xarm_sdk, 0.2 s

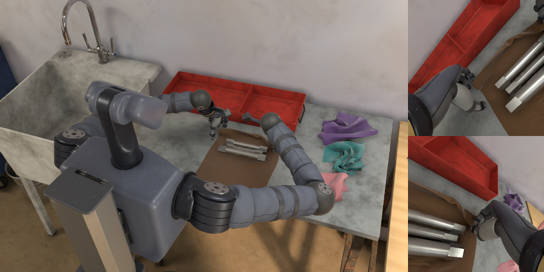R 608 -191 15, -6 1 -100, 100 -8 -6, 0, tips 16 41 123, 17 53 123, 7 44 66, -9 41 58, -21 41 53. L 588 40 20, -14 2 -99, -98 11 14, 40, tips 15 -9 125, 16 -84 126, 7 -44 74, -10 -41 65, -21 -39 59. Base. Camera -472 -558 1141, 62 39 -68, 48 -87 -6
right.set_servo_cartesian([607.5, -191.3, 14.7, -176.4, -0.2, 85.7])
right.set_gripper_position(0)
right.move_thumb(16.0, 40.7, 122.6)
right.move_index(16.7, 53.4, 123.1)
right.move_middle(6.6, 43.8, 65.5)
right.move_ring(-9.5, 41.1, 57.7)
right.move_little(-21.5, 41.2, 53.0)
left.set_servo_cartesian([588.2, 40.1, 20.2, 172.1, 0.2, -96.2])
left.set_gripper_position(352)
left.move_thumb(14.7, -9.3, 124.5)
left.move_index(15.6, -84.5, 125.5)
left.move_middle(6.6, -43.7, 73.8)
left.move_ring(-9.9, -40.7, 65.4)
left.move_little(-21.2, -39.2, 59.4)
base.move(0.0, 0.0, 0.0)

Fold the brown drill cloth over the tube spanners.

right.set_servo_cartesian([607.6, -191.6, 14.4, -176.4, -0.2, 85.7])
right.move_thumb(19.0, 68.0, 108.7)
right.move_index(21.7, 27.8, 109.8)
right.move_middle(6.6, 44.8, 63.1)
right.move_ring(-10.5, 42.3, 56.4)
right.move_little(-21.4, 41.6, 51.7)
left.set_servo_cartesian([588.1, 39.9, 19.7, 171.9, 0.1, -96.2])
left.set_gripper_position(359)
left.move_index(15.6, -85.2, 126.3)
left.move_middle(6.6, -43.5, 73.0)
left.move_ring(-9.9, -40.8, 65.6)
left.move_little(-20.6, -38.8, 58.8)
base.move(-0.1, 0.0, 0.0)
